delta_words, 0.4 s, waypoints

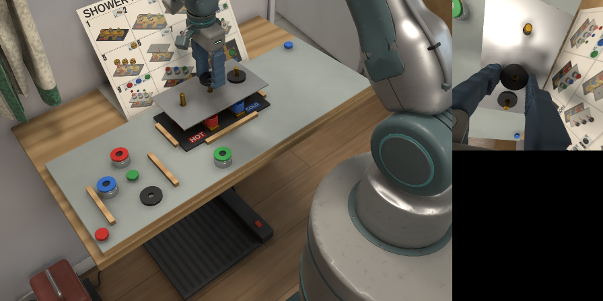R -80 637 864, -4 100 7, -62 -8 78, 48. Camera 773, -3 73 68, 100 4 0

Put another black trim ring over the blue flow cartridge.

R down 26 close 10
